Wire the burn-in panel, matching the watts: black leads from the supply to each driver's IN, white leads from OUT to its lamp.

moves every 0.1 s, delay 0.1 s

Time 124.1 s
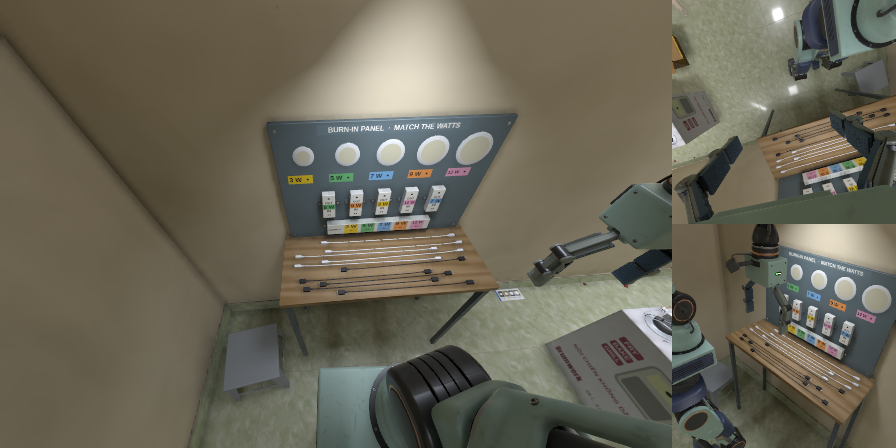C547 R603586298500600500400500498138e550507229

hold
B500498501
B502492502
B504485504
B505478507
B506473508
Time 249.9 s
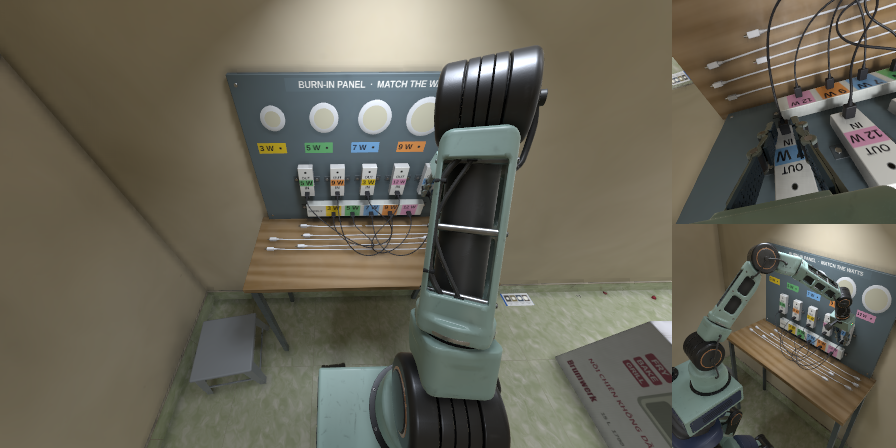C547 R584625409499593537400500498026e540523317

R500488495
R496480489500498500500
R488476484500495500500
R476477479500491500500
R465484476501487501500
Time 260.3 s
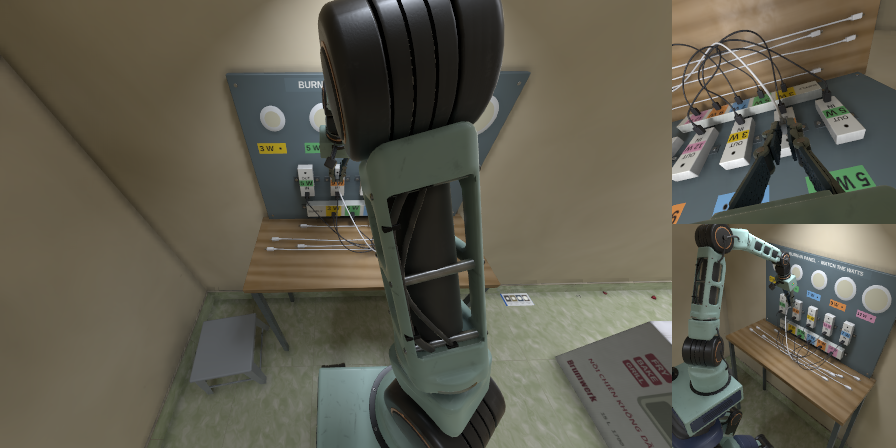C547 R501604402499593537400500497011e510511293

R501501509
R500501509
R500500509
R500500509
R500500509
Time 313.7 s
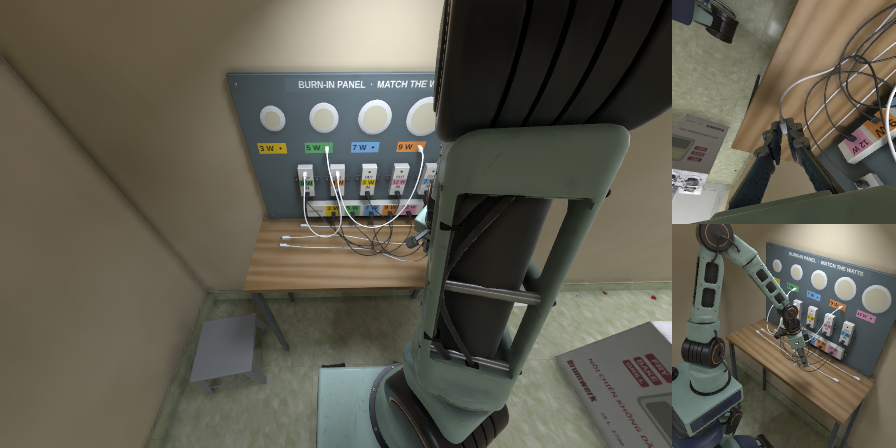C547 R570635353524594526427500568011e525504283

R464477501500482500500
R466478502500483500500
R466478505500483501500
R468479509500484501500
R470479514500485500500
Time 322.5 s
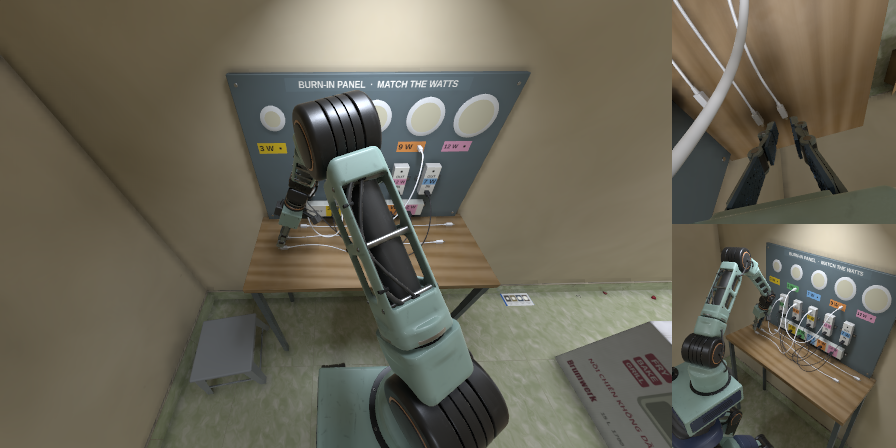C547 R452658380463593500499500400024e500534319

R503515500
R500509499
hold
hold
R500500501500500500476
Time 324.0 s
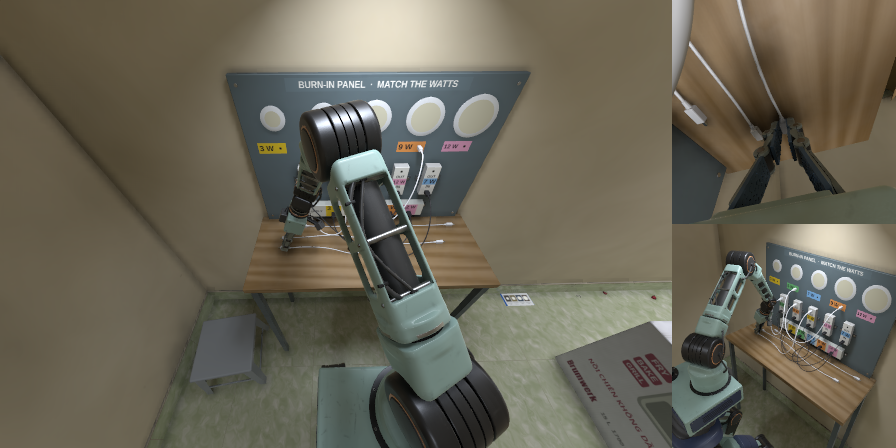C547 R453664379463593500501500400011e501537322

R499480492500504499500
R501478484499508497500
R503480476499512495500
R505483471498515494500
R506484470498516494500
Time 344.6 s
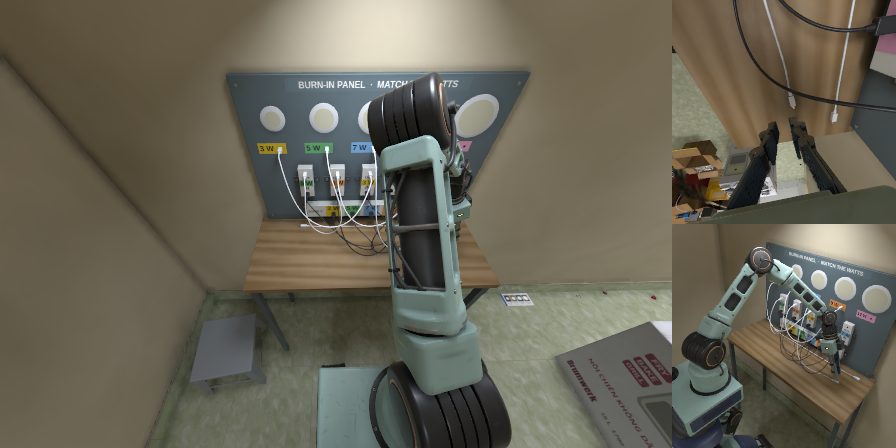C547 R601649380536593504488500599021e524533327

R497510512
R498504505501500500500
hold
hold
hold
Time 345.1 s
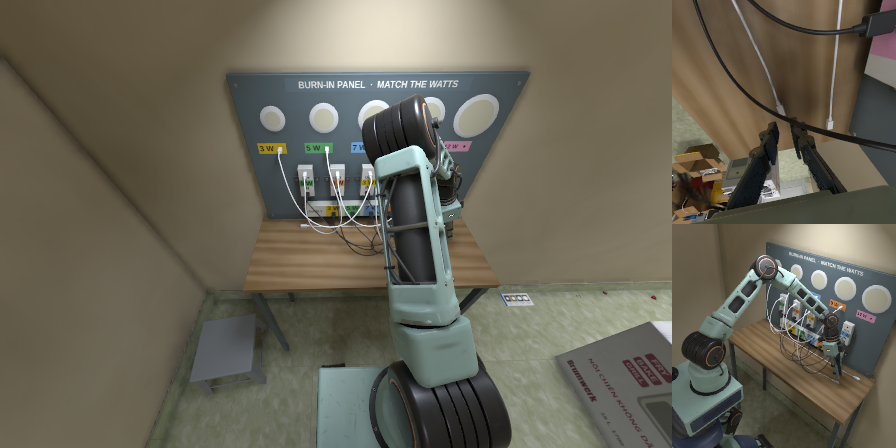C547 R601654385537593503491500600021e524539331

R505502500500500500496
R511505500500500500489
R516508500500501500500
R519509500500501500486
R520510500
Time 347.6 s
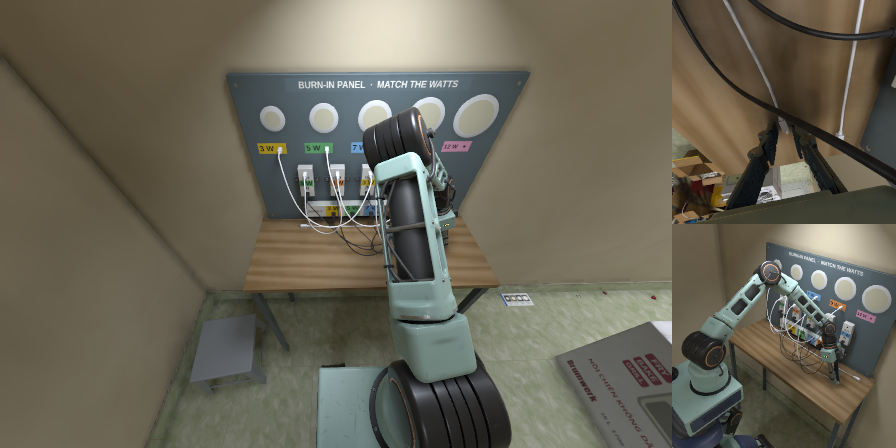C547 R600665384537593503492500600024e525545335

hold
hold
hold
hold
hold
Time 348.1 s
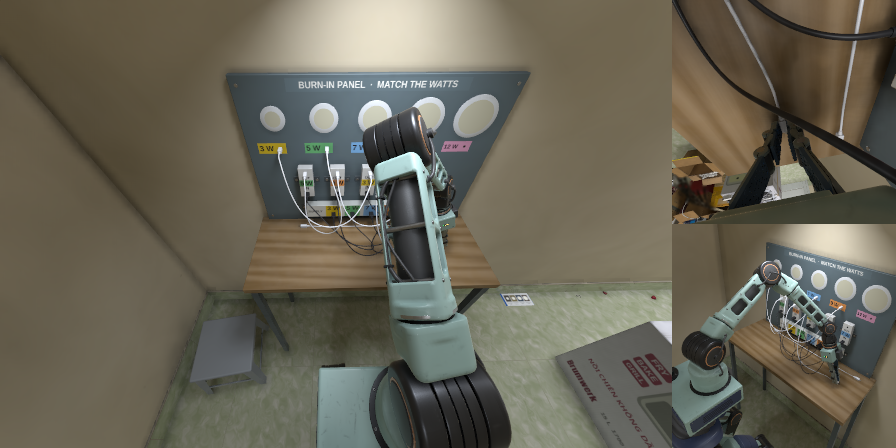C547 R600665384537593503492500600011e525545335

hold
R500500500500500500511
hold
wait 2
R498500500
R496500500
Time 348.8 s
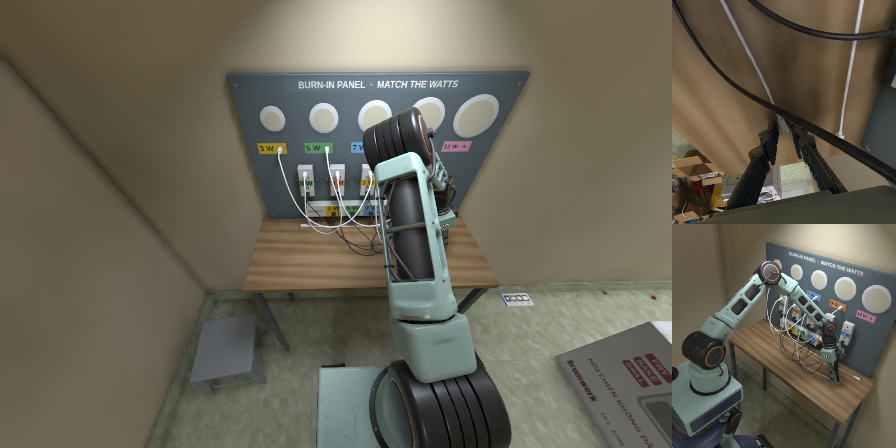C547 R600665384537593503492500600022e524545335

R496500500500500500478
R498500500
hold
hold
hold
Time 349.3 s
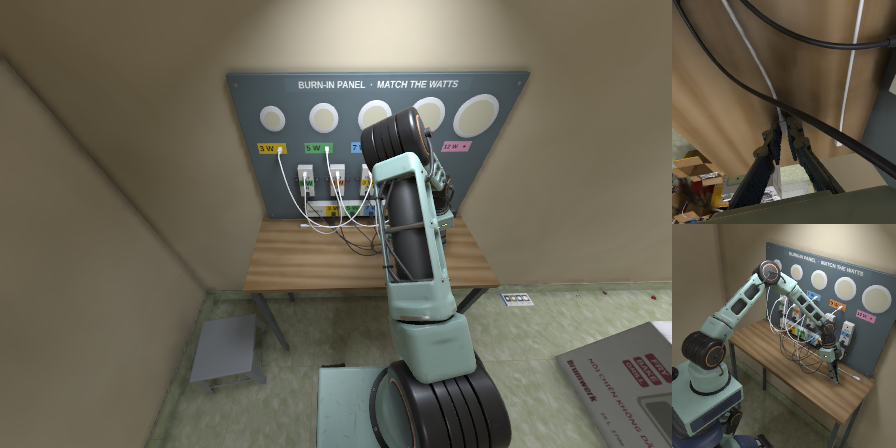C547 R599665384537593503492500600011e524544335

hold
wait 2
R502493498
R504485495
R505479488500496500500
R506477480500492500500
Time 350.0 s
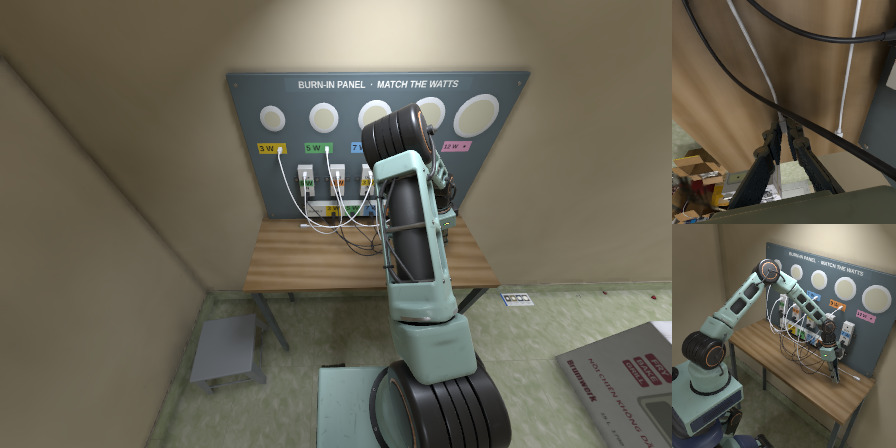C547 R600661383537593503492500600011e524542333

R506478472500488500500
R503480467499484500500
R501480467499482500500
R499479472500483500500
R496477479499483501500
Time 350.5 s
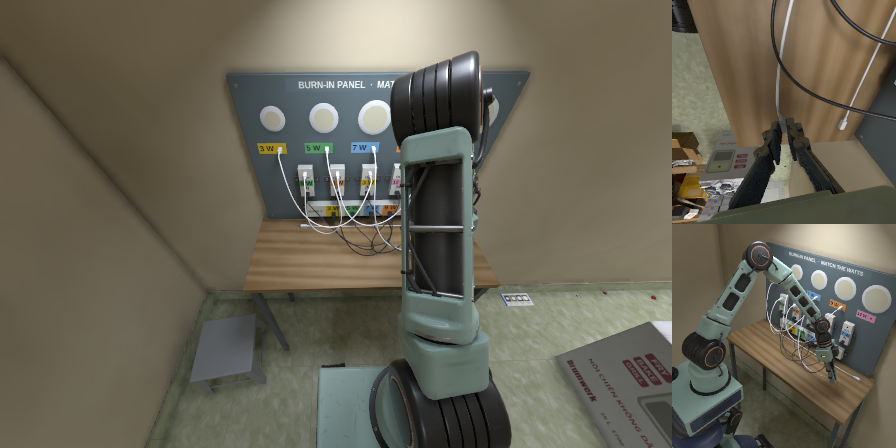C547 R602650368535593513466500594011e530523318

R493473484499482501500
R491471490499482501500
R488470496499483501500
R486469502499483500500
R484468506499482500500
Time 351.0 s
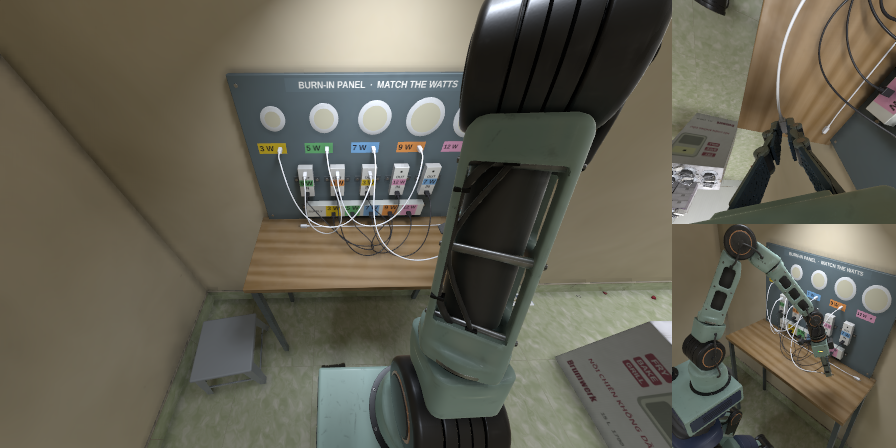C547 R598635361528593523437500578011e536509296

R485470511500482501500
R487473516500483501500
R489476521500483501500
R489479525500482500500
R491482529501482500500
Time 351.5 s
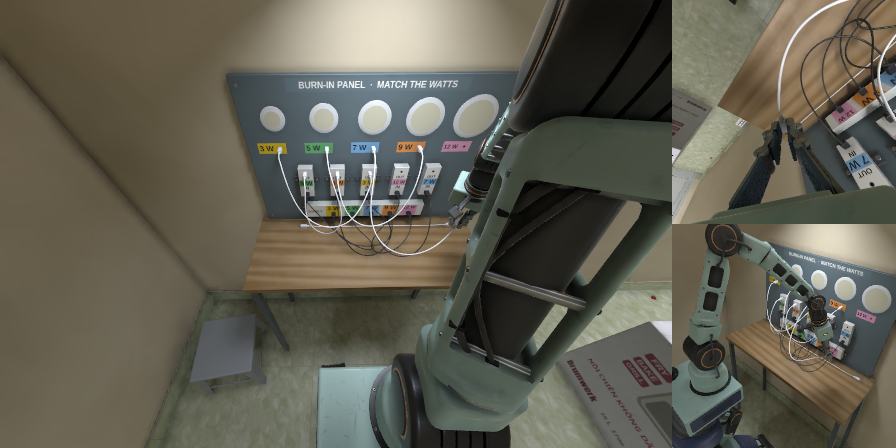C547 R590619368519593530415500552011e538505284

R492484533501483500500
R494487536501483500500
R494488539502482500500
R494488539502482500500
R495487538502483500500
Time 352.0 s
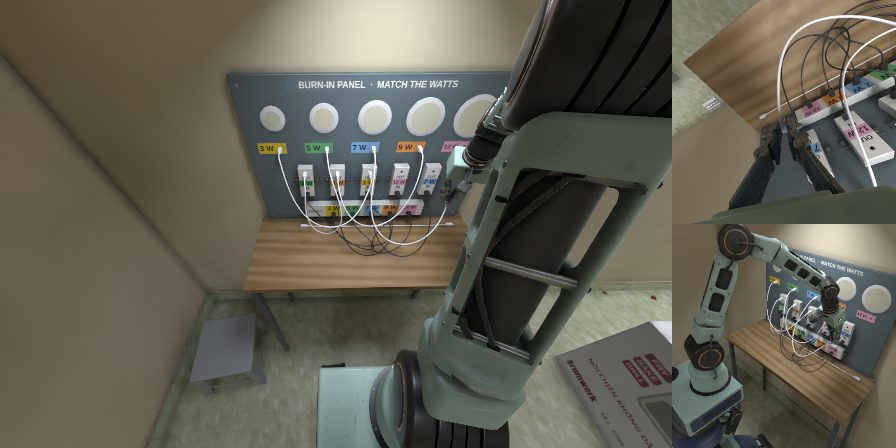C547 R586610386507593536402500520011e541508292

R496488533501486500500
R497490528500490500500
R498494521500495500500
R499499514
R500500507
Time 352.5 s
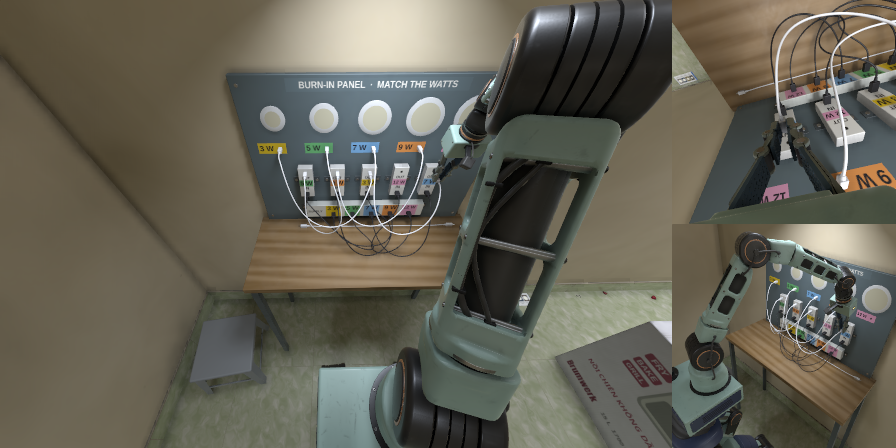C547 R583604404499593537400500497011e546514303

hold
hold
hold
hold
hold
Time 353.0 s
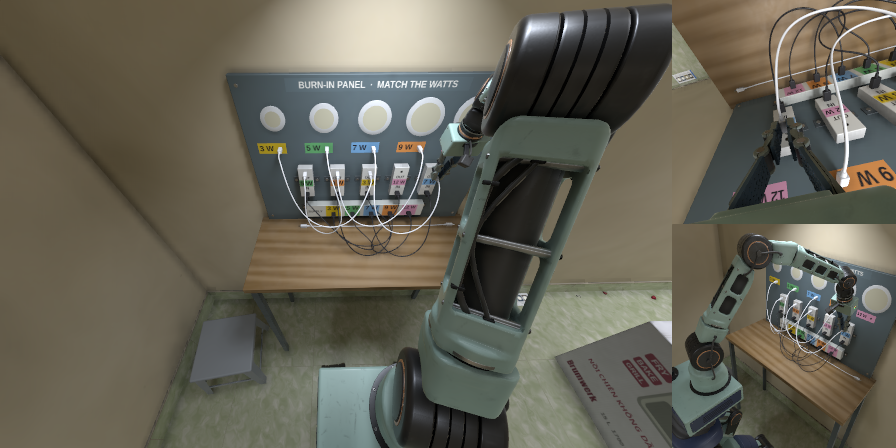C547 R583604405499593537400500498011e546514304

R500499504
R501499507
R501500508
R500500509
R500500510
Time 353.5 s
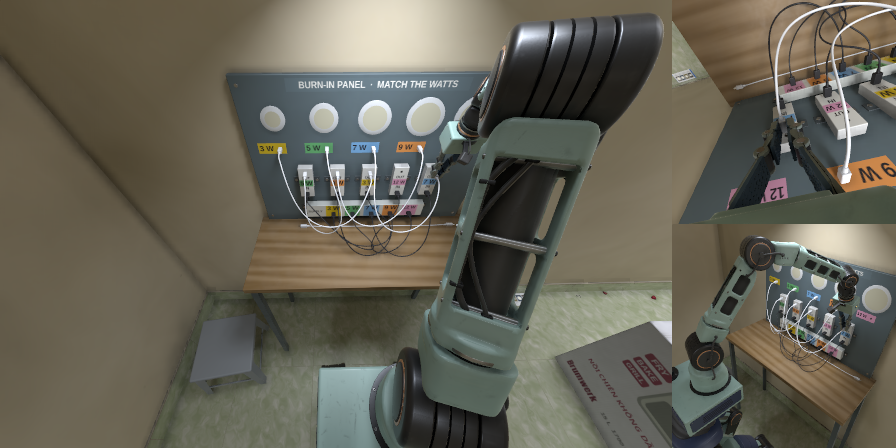C547 R584604408499593537400500498011e546516306

R500500509
R499500508
hold
hold
R499500508
R499500511
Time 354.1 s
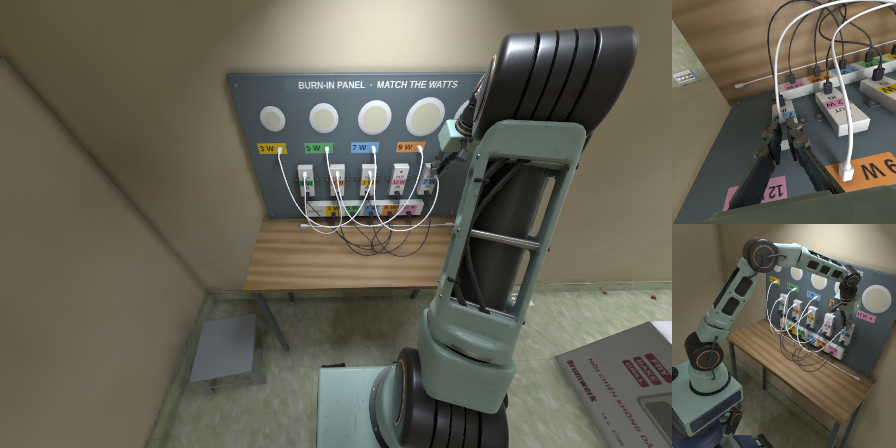C547 R584604410499593536400500498011e547517309

R499500512
R499500512
R498500513
R498500512503500500500
hold
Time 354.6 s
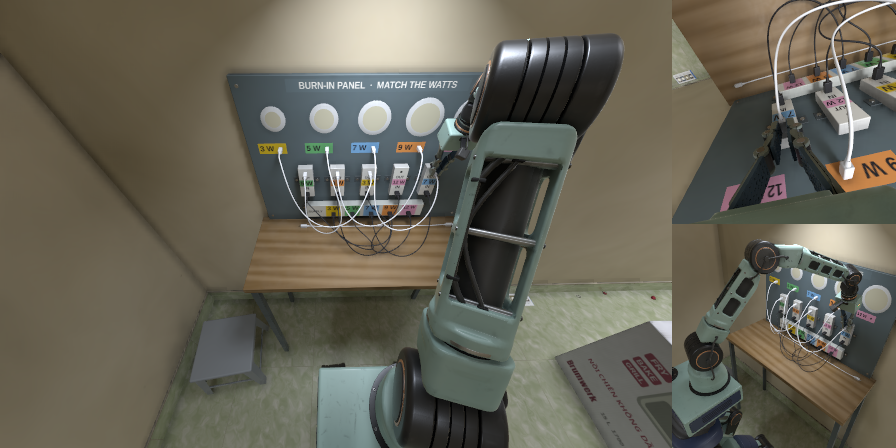C547 R584604412499594535400500498011e547519311

R498500511
R499500505
R499500499
R499500498
hold
hold
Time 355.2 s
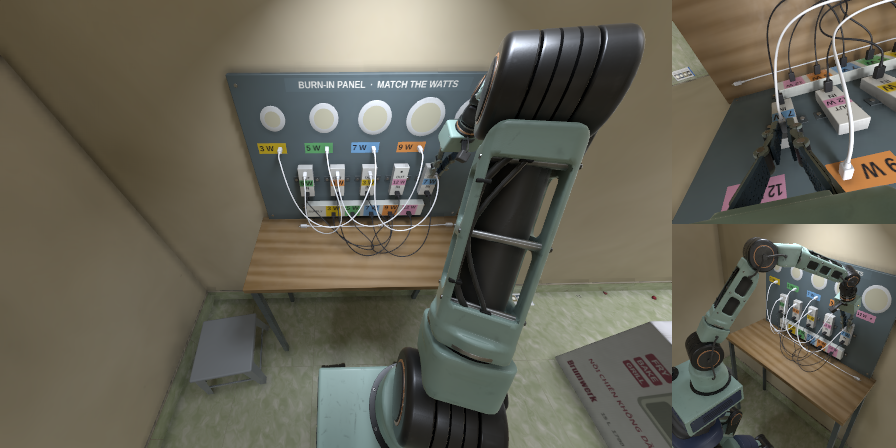C547 R584604410499593537400500498011e547517308

R498499499500500500510
hold
hold
hold
R501496498
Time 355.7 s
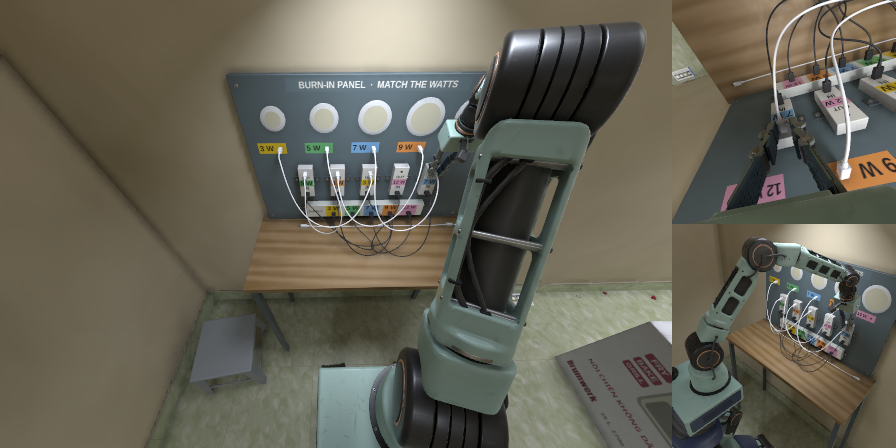C547 R584604410499593537400500498021e547517308

R501488495
R499480489499498499500
R496477483497495498500
R493480478495492496500
R491485476493489494500
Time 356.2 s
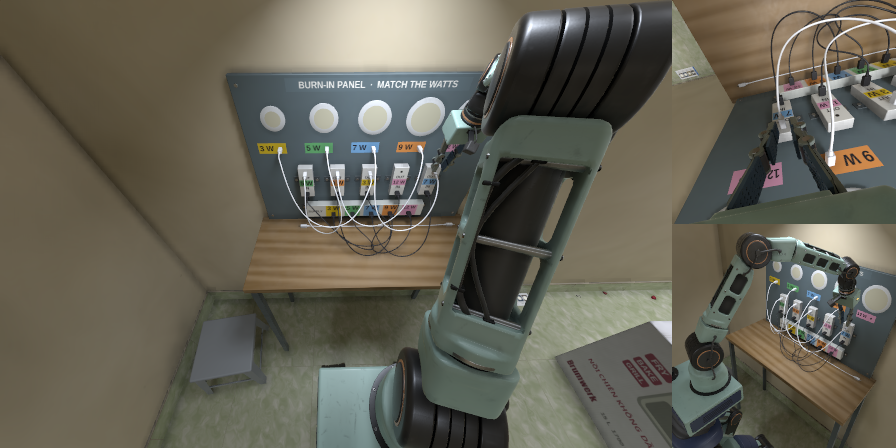C547 R583595405499594535400502493021e546514303

R489489474491487493500
R488492474490487492500
R488492474491487492503
R488492474491487492500
R487493475491487493500
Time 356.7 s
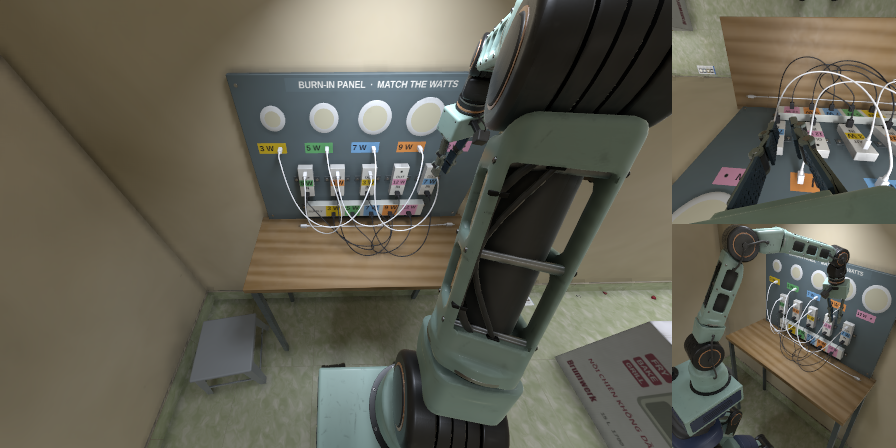C547 R576590390507598520406513468024e541509295

R485495477491487493500
R482497478492488493500
R479498479492489494500
R476500481493489494500
R473503484494490494500
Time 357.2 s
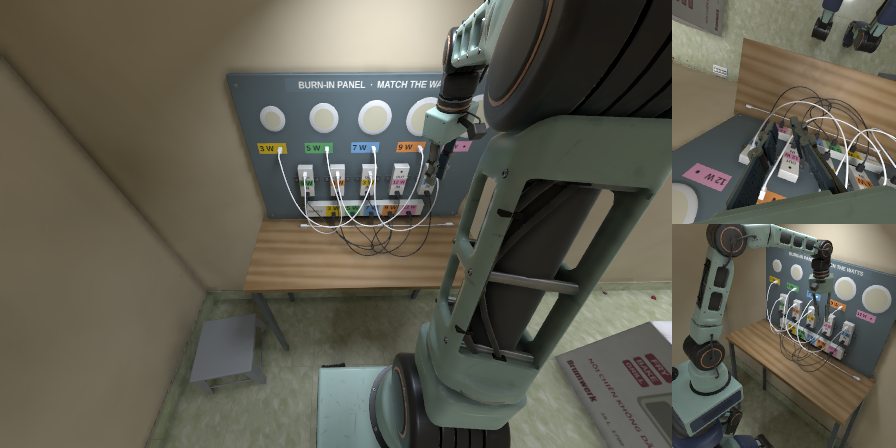C547 R567588377517598508419518445024e536506288

R469505487495492495500
R464508490496493496500
R460512493497494497500
R455515495498494498500
R453517497498495498500
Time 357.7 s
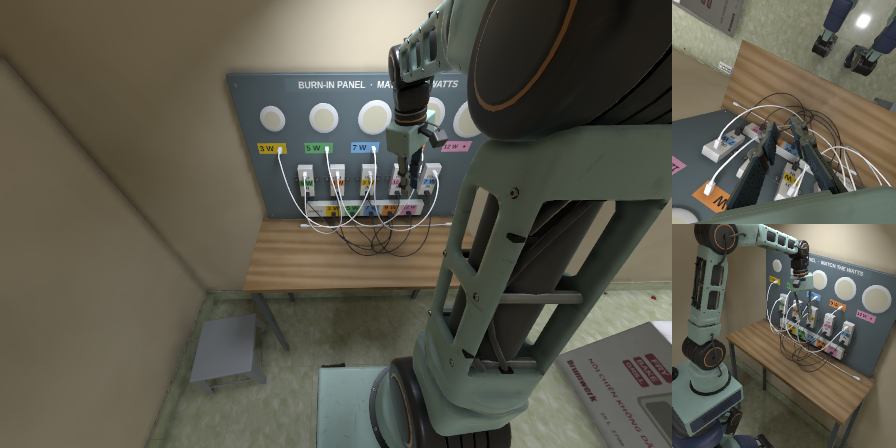C547 R547592372524597504430520432024e531504283

R453517498499496498500
R450518499499496498500
R451518498499496498500
R452518498499496498500
R452518498499495498500e480507511
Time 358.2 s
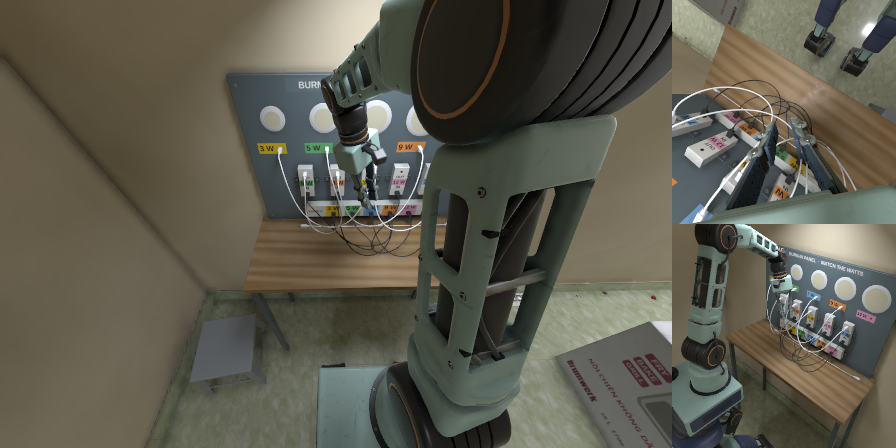C547 R520602370529596504437522426024e525506287

R452517498499495498500
R452517498499496498500
R452517499500496499500
R451518498500496498500
R452517498499495498500
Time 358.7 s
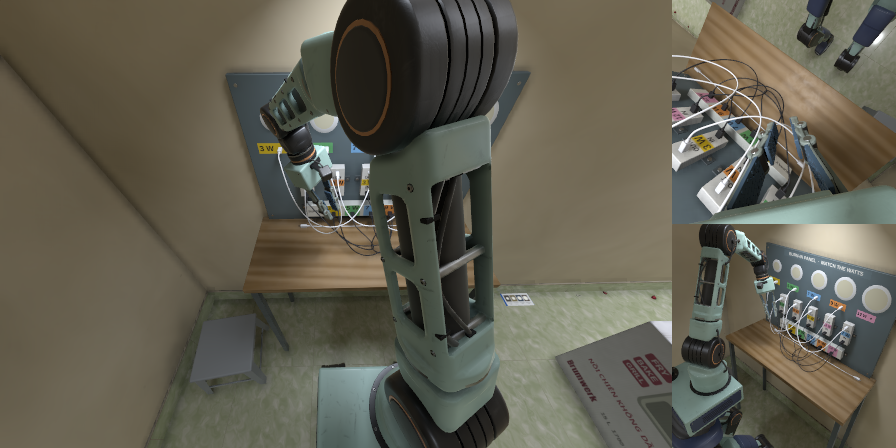C547 R493611370532594506444524421024e513511295

R452517498499495498500
R453518499499495498500
R455519501499495498500
R459521505500495498500
R464523509500495497500
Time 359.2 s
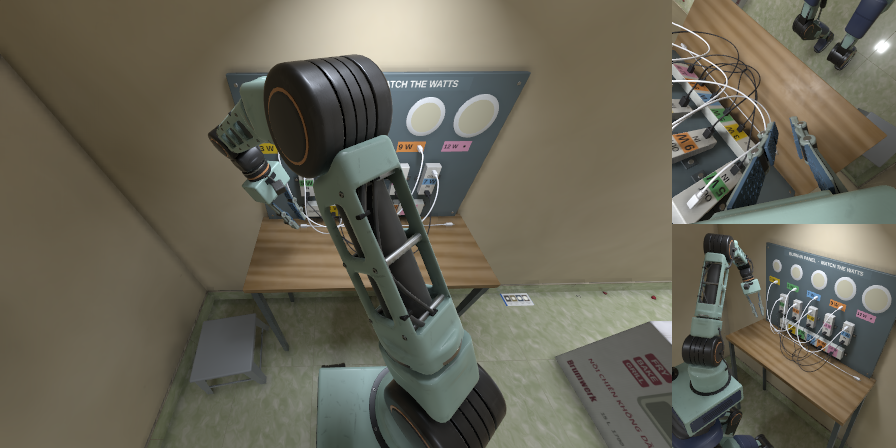C547 R468621369537593507453525415024e498521303

R471525515499494497500
R478529522499493497500
R486531528499492496500
R493532533500491494500
R499532534500490493500
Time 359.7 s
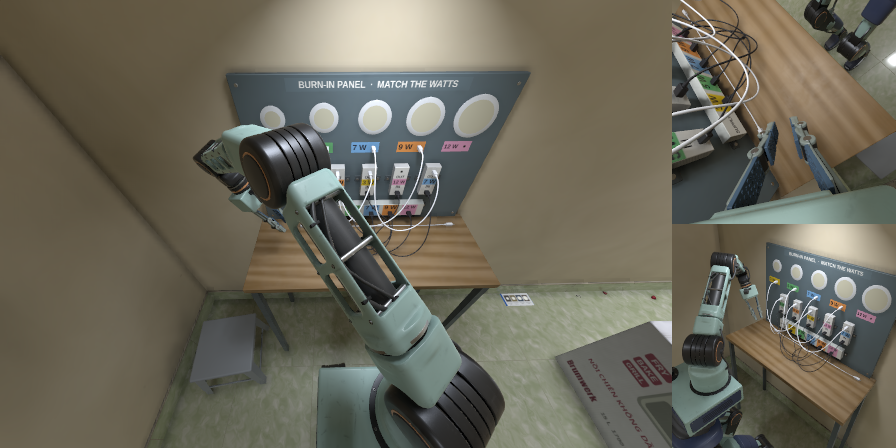C547 R455637381543590510466526410024e483541314

R502530534500489493500
R505527534500487492500
R507523533501486490500
R507519528501487491500
R505515522500489493500
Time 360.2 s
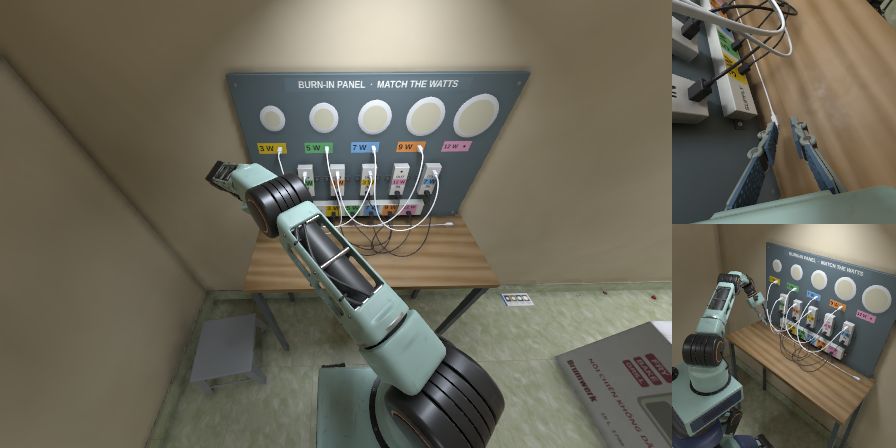C547 R457652399554582520492529405024e475566322

R504509514501493496500
R501504506501497498500
R500500501
hold
hold
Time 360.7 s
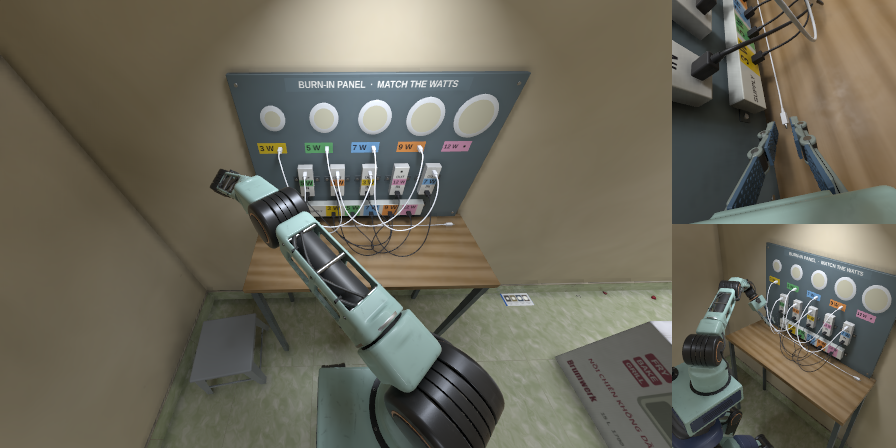C547 R458655403557578525502529404024e474574324

R504504501500500500497
R508509503500500500494
R512514504
R513516505
R512514504
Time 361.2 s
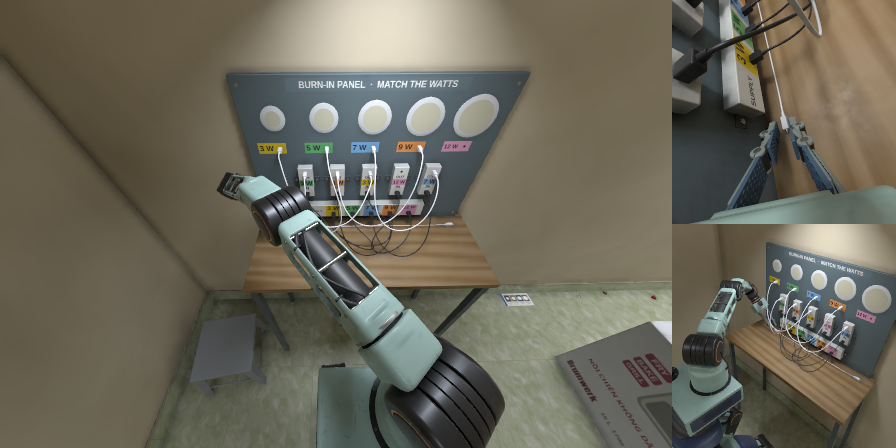C547 R462660405557578525502529404018e475574325

R509511503
R505506502
hold
R500500500
R499500500500501500482
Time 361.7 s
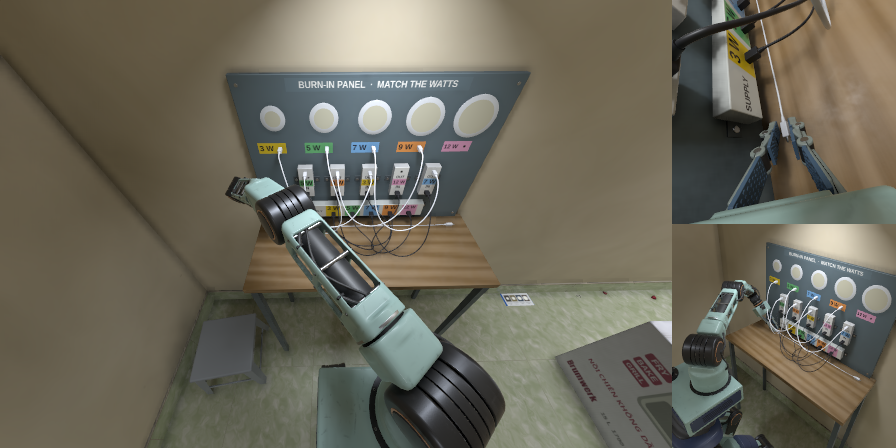C547 R465664406557578525502529404018e476575326

hold
R500501500500500500500
hold
hold
hold
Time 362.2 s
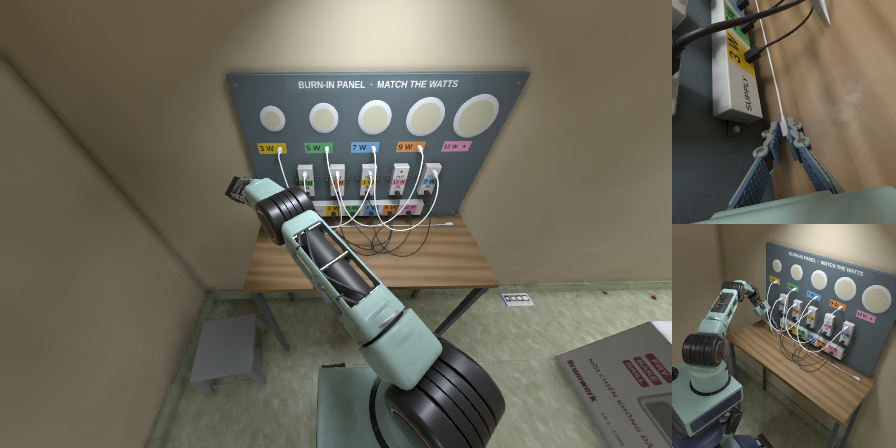C547 R465664406557578525501529404012e476575326

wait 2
R500499494500499500500
R500497487500497500500
R499494479500496500500
R499492474500495500500
R499491471500495500500
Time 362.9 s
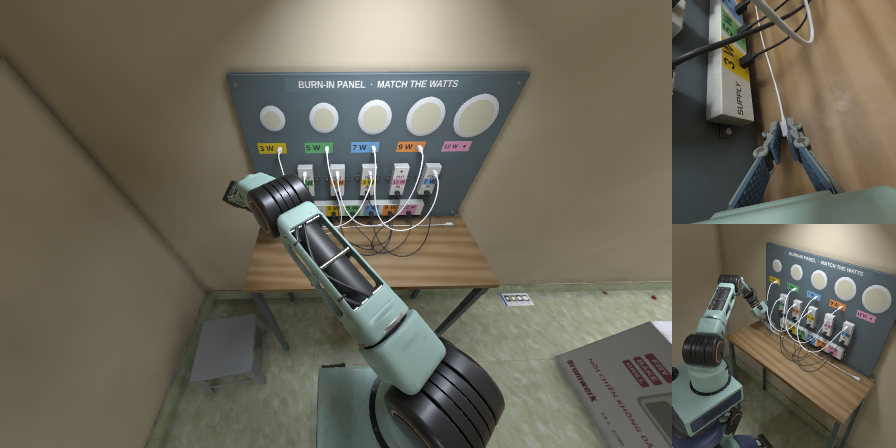C547 R465662398555578528507530405012e476562321

R500492471500494500500
R502493470499493500500
R505494468499493500500
R508496466499492500500
R511498464499490499500
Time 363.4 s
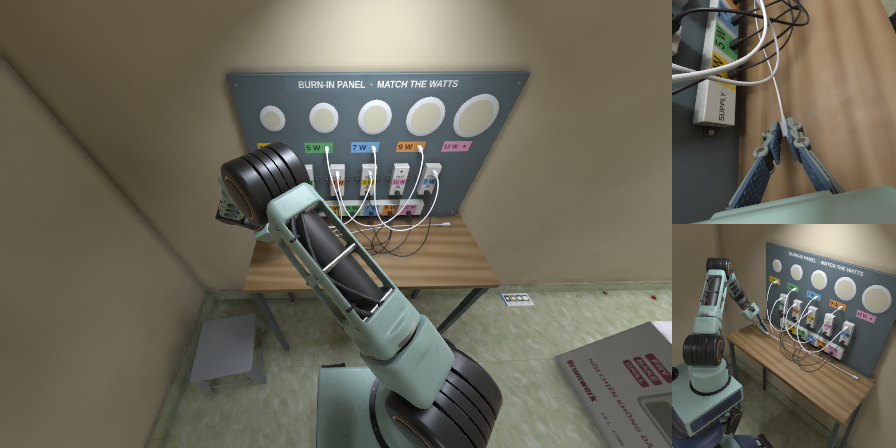C547 R466658383551578535518530406012e476547312

R513498462500489499500
R514499462500489500500
R515500464499489500500
R514502468499490499500
R509507478499494499500
